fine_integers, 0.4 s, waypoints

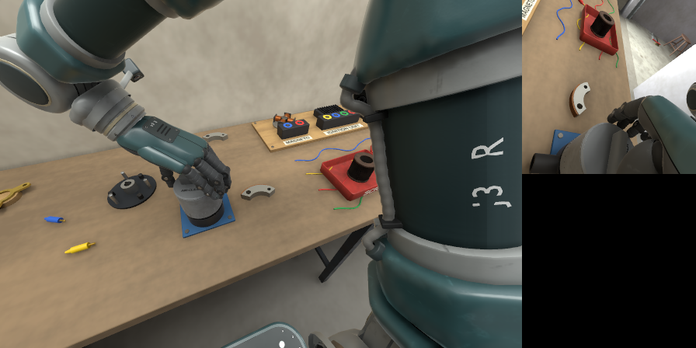R 389 8 97, -1 0 -100, -37 -93 1, 86, tips 15 -1 124, 22 100 126, 4 101 125, -13 96 122, -27 94 108. Base. Head -20 45. Camera 129 -28 352, 66 -24 -71, -34 -94 0
38861,771,9734,30804,-5902,-189,8639,1460,-100,12423,2153,9999,12566,370,10080,12549,-1310,9570,12205,-2747,9359,10760,0,0,0,-3495,7842

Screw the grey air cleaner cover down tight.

38886,1148,9685,30305,8032,-61,9600,1486,-1228,12260,2153,10599,12466,375,10668,12536,-1210,10670,12205,-2847,10459,10260,-3,-7,1,-3489,7841
